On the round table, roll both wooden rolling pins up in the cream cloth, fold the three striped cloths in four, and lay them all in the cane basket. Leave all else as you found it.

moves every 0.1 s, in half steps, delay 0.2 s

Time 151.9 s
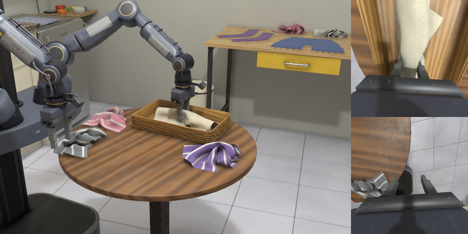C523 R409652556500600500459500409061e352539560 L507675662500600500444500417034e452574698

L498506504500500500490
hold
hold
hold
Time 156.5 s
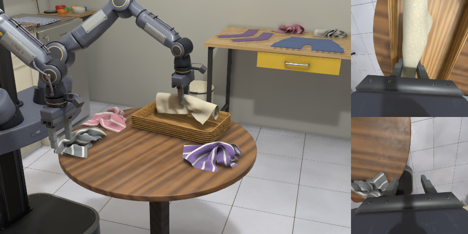C523 R409652556500600500459500409061e352539560 L508659665506599510452512413034e446564696

L502504509522500486500
L502506506520500490500
L501508504514500492500
L498510501511500494500
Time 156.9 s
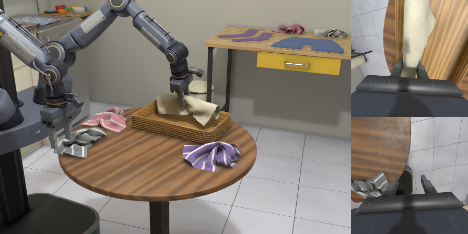C523 R409652556500600500459500409061e352539560 L509660667515595526454530417034e445562689

L496512498508500494500
L496514495506500495500
L495516494505500496500
L495516494505500496500e510514490
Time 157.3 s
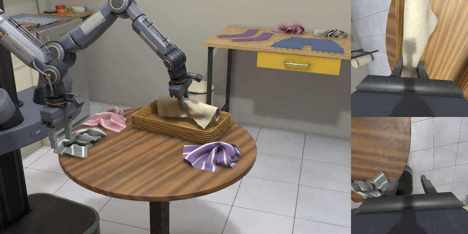C523 R409652556500600500459500409061e352539560 L509663667519592534455539419034e446563685

L495514494
L494512492502500499500
L492508489
L490506487498500501500
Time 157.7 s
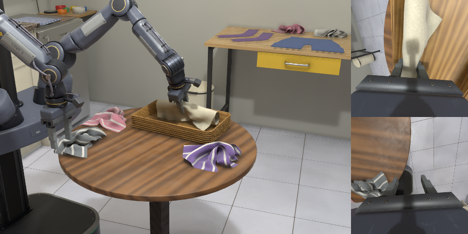C523 R409652556500600500459500409061e352539560 L509667665521591536456541420034e448565683

L490504483
L488504481497500502500
L487504480494500502500
L487504480492500503500
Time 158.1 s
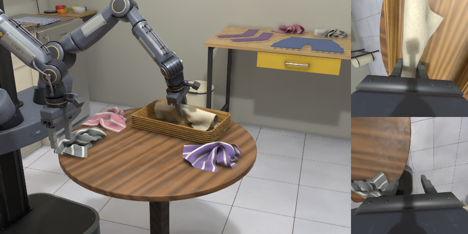C523 R409652556500600500459500409061e352539560 L507669662520591535456540420034e448566681

L487504480492500503500
L488502477494500505500
L487502480494500505500
L490502483494500502500
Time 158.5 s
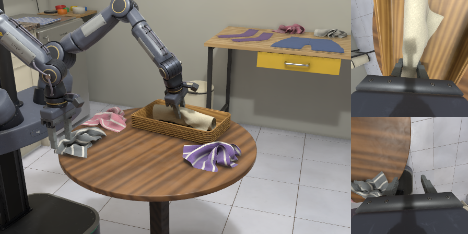C523 R409652556500600500459500409061e352539560 L505670658518594531455535418034e448566681

L490502487494500502500
L494500489
L496498495
hold
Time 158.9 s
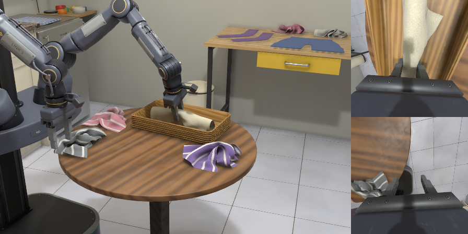C523 R409652556500600500459500409061e352539560 L503671655515595527454531417034e449567681

hold
hold
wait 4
L499498498497500502500
L496500495494500502500
